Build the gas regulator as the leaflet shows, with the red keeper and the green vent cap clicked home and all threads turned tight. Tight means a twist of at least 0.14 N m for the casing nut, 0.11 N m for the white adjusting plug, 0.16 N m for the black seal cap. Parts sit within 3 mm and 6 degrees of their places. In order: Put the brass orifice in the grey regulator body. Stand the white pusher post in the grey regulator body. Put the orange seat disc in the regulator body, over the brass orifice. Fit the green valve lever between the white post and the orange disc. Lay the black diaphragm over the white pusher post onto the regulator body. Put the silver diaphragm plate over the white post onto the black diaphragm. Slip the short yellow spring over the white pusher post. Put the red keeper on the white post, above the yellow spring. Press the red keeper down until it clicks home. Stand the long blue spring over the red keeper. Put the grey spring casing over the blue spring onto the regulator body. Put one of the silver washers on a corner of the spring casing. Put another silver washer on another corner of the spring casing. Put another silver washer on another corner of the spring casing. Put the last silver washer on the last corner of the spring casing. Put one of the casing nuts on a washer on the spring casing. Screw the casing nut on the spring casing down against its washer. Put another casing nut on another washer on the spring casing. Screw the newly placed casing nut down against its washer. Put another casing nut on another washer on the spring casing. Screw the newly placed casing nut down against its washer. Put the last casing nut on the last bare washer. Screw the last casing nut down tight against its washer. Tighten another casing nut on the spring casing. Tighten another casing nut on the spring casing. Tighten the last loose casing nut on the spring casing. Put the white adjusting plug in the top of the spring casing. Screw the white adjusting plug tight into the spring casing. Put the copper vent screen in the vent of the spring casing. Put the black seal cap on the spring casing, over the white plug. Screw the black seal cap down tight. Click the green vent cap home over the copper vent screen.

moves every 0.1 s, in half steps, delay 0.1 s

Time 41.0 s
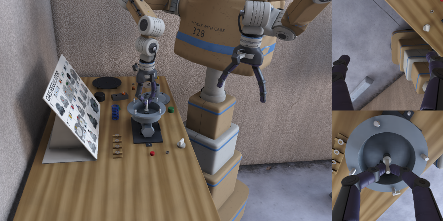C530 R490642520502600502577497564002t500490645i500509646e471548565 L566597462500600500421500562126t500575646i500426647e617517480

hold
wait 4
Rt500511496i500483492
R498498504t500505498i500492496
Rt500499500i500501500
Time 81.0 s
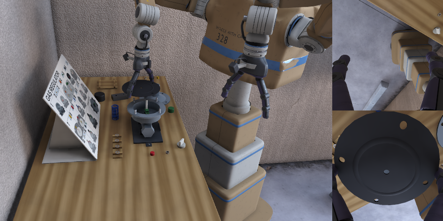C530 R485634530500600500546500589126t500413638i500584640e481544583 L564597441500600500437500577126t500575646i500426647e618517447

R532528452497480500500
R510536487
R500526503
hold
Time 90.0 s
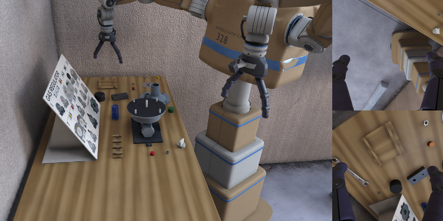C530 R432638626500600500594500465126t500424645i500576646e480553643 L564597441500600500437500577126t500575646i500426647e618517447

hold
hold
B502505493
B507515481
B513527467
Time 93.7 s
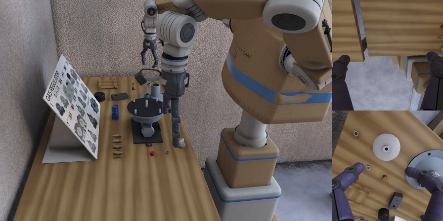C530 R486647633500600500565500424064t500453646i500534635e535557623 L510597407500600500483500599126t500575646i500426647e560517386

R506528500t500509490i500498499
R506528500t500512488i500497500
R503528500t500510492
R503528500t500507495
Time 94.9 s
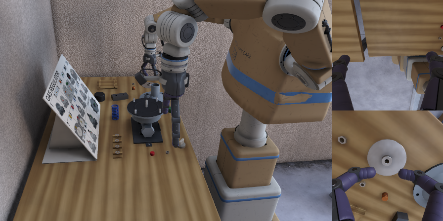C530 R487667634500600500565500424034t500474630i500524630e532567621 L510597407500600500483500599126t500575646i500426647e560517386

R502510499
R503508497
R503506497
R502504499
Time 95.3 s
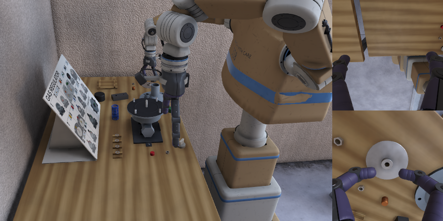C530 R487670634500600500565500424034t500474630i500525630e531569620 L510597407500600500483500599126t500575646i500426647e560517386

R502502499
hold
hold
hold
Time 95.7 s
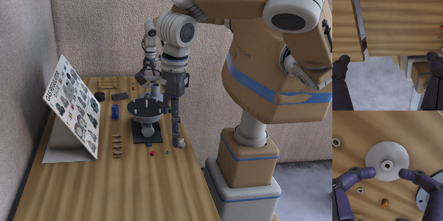C530 R487671634500600500565500424034t500474630i500525630e531569619 L510597407500600500483500599126t500575646i500426647e560517386

hold
R504512499500502500500
R503528500499504498500
R502528499
R502518499
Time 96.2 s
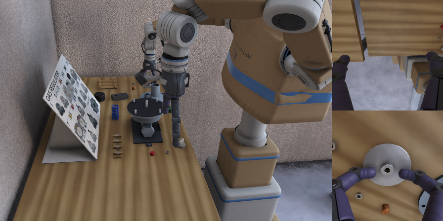C530 R487676635501600500563499423034t500474630i500525630e529572617 L510597407500600500483500599126t500575646i500426647e560517386

hold
R504498499
hold
R503498497
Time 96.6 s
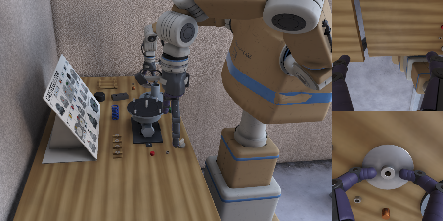C530 R487677635501600500563499423033t500475630i500525630e528574616 L510597407500600500483500599126t500575646i500426647e560517386

Rt500505500i500495500
Rt500511500i500488500
Rt500511500
Rt500508500i500496500
Rt500495500i500499499
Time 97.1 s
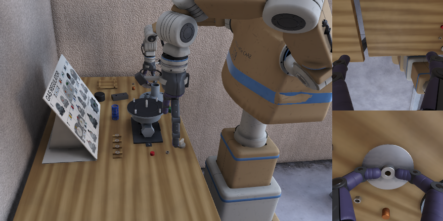C530 R487677635501600500563499423018t500483630i500517630e528574616 L510597407500600500483500599126t500575646i500426647e560517386

Rt500496498i500495497
Rt500499498i500492496
Ri500494497
Rt500505499i500494498
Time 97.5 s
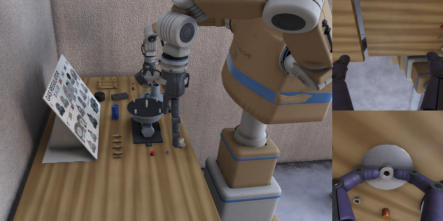C530 R487678635501600500563499423019t500480629i500515629e528574616 L510597407500600500483500599126t500575646i500426647e560517386

Rt500505499
Rt500505499i500494498
Ri500493498
hold
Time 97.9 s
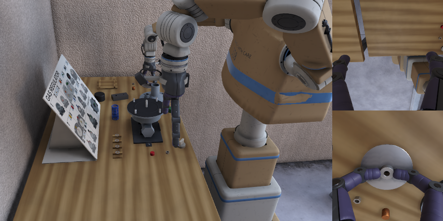C530 R487678635501600500563499423017t500482629i500515629e528574616 L510597407500600500483500599126t500575646i500426647e560517386

R503494497i500492497
R502476499
R500452494
R502420477500494500500t500505498
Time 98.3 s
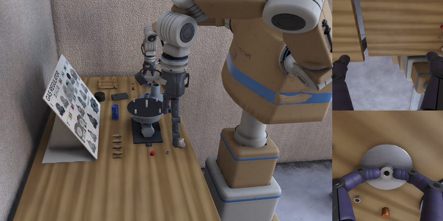C530 R487677635501600500563499423016t500482629i500515630e529573617 L510597407500600500483500599126t500575646i500426647e560517386

R501402455500490500500
R504412418500484500500
R506436390499478498500
R507452376500474497500
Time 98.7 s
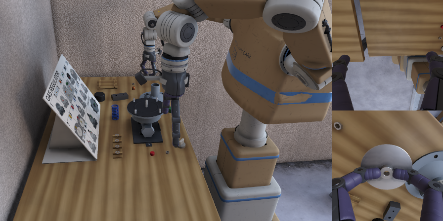C530 R486659625500600500569500427016t500482629i500515630e534562623 L510597407500600500483500599126t500575646i500426647e560517386

R508460367500474497500
R508462367499474498500
R509464369499474498500
R508464367499474498500e449472449
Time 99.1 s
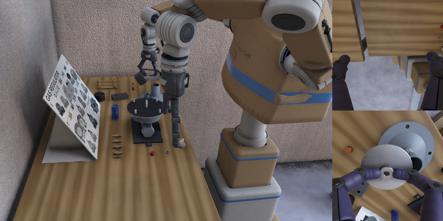C530 R487650598500600501581500442016t500482629i500515630e531558620 L510597407500600500483500599126t500575646i500426647e560517386

R508462367499474498500e444460434
R509462369499476498500e445466426
R509464369499476498500e448460413
R508464370499474498500e452462407
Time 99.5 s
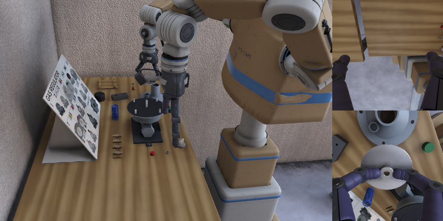C530 R488642570500600501591500458016t500482629i500515630e520552607 L510597407500600500483500599126t500575646i500426647e560517386

R508462370499474498500e459468399
R508462370497474500500e466476395
R511466370498474501500e475470387
R510482382500478500500e484476388
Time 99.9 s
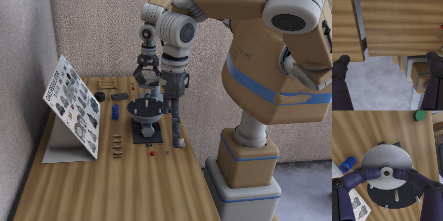C530 R489635541501600501597499477016t500482629i500515630e511544585 L510597407500600500483500599126t500575646i500426647e560517386

R507502397499480498500e490494401
R505526438497486500500
R502538477
R501524502
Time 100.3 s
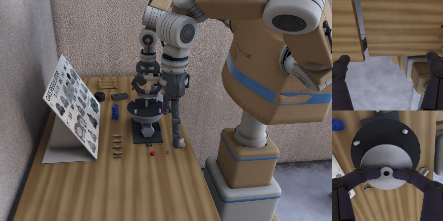C530 R491636520501600501600499491016t500482629i500515630e508542565 L510597407500600500483500599126t500575646i500426647e560517386

R504508505
hold
hold
hold
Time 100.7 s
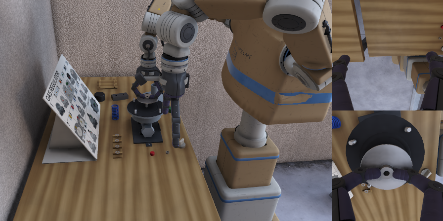C530 R491639520501600500600499491016t500482629i500515630e507545565 L510597407500600500483500599126t500575646i500426647e560517386

hold
R501498504
R501498507
hold
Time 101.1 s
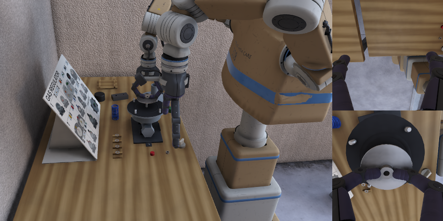C530 R491639520501600500600499491016t500482629i500515630e507545565 L510597407500600500483500599126t500575646i500426647e560517386

hold
hold
R501498502
R500502500501500502500
R499508498503500500500
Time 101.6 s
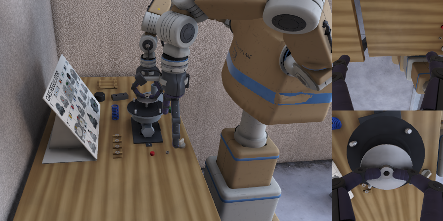C530 R490639520501600500600499491016t500482629i500515630e507545566 L510597407500600500483500599126t500575646i500426647e560517386

R500510500
R501508502
R501508502
R503508500
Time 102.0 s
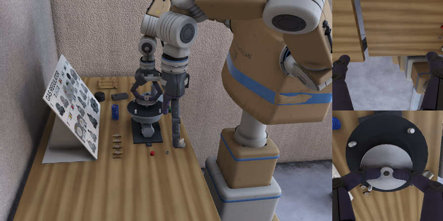C530 R490642520501600501600499491016t500482629i500515630e507546564 L510597407500600500483500599126t500575646i500426647e560517386

R504508502
R503508503
R501508502
R503508500
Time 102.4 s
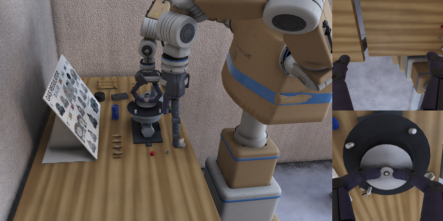C530 R490644520501600501600499491016t500482629i500515630e506548563 L510597407500600500483500599126t500575646i500426647e560517386

R503508500
R501510502
R501510502
R503508503
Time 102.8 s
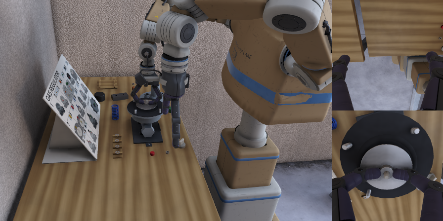C530 R490647520501600501600499491016t500482629i500515630e506550563 L510597407500600500483500599126t500575646i500426647e560517386

R503508503
R503506503
hold
hold
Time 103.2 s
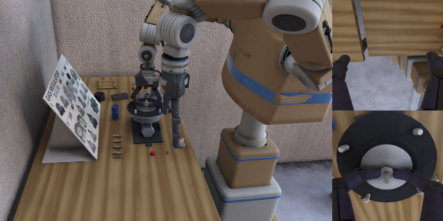C530 R490649520501600501600499491016t500482629i500515630e506551563 L510597407500600500483500599126t500575646i500426647e560517386

Rt500504498i500494497
Rt500502499i500497499
Rt500499500i500501500
Rt500497500i500503500
R503500500t500495500i500505500
Rt500494500i500507500
Ri500508501
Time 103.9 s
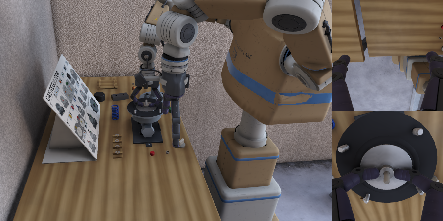C530 R490649520501600501600499491023t500478629i500518630e506551563 L510597407500600500483500599126t500575646i500426647e560517386

R503498503t500496501i500507501
R503496503
R503480503t500498501i500504501
R504460505500502500500t500499501
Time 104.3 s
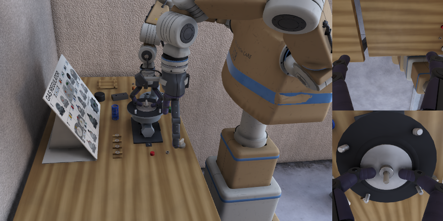C530 R490648520501600501600499491034t500474630i500525630e506551563 L510597407500600500483500599126t500575646i500426647e560517386

R502442530498516501500t500503500i500499500
R496436561497536500500i500497500
R488464594497556500500
R480500619496572501500e518506602
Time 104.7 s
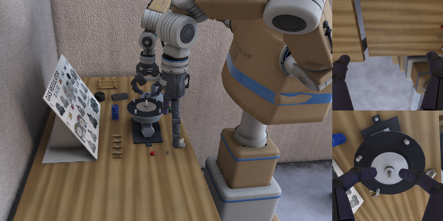C530 R489637528500600500596500473032t500476630i500524631e508545571 L510597407500600500483500599126t500575646i500426647e560517386

R478520629496580501500
R477522627497580503500
R478522626498580504500
R481520626498580504500
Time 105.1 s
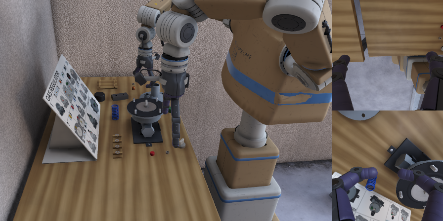C530 R484641555498600497566499424030t500476630i500523631e513548594 L510597407500600500483500599126t500575646i500426647e560517386

R487522627498582504500
R491522626500580506500e544522565
R498522625502580506500e544516555
R505522627502582506500
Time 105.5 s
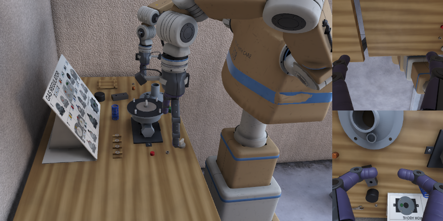C530 R481647584493600498509499400030t500476630i500523631e523554612 L510597407500600500483500599126t500575646i500426647e560517386

R512520623502580506500
R520520622502580506500
R524520618504580505500
R531520620504580505500
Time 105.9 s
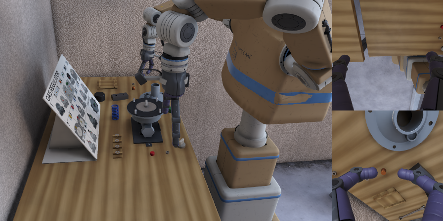C530 R483652611491599504451499413030t500476630i500523631e535558623 L510597407500600500483500599126t500575646i500426647e560517386

R534520621505580503500
R537520618505580503500
R538520620507580502500
R538520620507578502500
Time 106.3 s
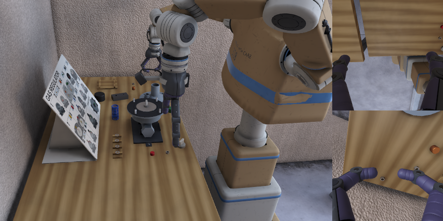C530 R491657637494599512410500457030t500476630i500523631e542562628 L510597407500600500483500599126t500575646i500426647e560517386

R534530608507572502500e478516487
R528542589506562500500
R517546557503538500500
R508544519503514500500
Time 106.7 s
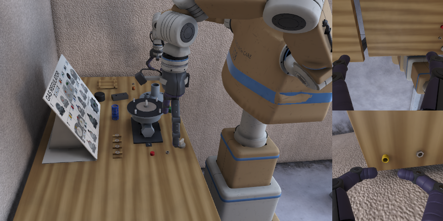C530 R498666660502599517400501506030t500476630i500523631e539567626 L510597407500600500483500599126t500575646i500426647e560517386

R503524500
R502506496
hold
R503496497
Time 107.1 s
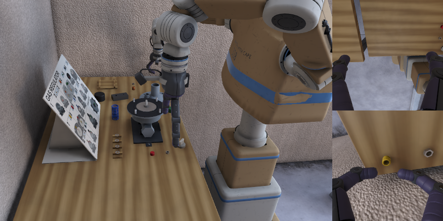C530 R498671661502598517400500509030t500476630i500523631e536572623 L510597407500600500483500599126t500575646i500426647e560517386

hold
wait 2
R503494495
hold
hold
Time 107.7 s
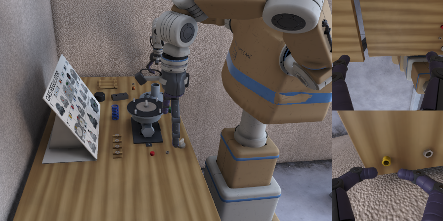C530 R498671661502598517400500509030t500476630i500523631e536571623 L510597407500600500483500599126t500575646i500426647e560517386

R505508496i500498500
R506522495498502501500t500503500i500495500
R506528495
R505526496t500504500i500495500
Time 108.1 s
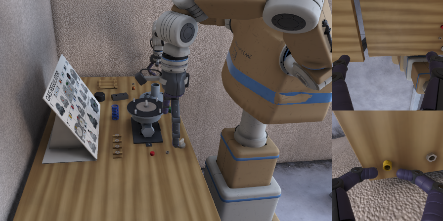C530 R498674660502599517400500510026t500478630i500520631e536573623 L510597407500600500483500599126t500575646i500426647e560517386

R502514496t500503500i500495500
Rt500503500i500495500
Rt500503500i500495500
Rt500504500i500495500
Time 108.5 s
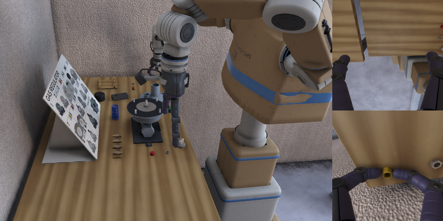C530 R498677660502599517400500510016t500482630i500515631e535576621 L510597407500600500483500599126t500575646i500426647e560517386

Rt500504500i500495500
Rt500499500i500499500
Rt500501499i500497498
Rt500503498i500494496
hold
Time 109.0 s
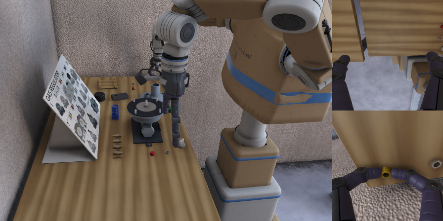C530 R498677660502599517400500510012t500483630i500512631e535576621 L510597407500600500483500599126t500575646i500426647e560517386

Rt500504498i500494497
Rt500504498
hold
hold
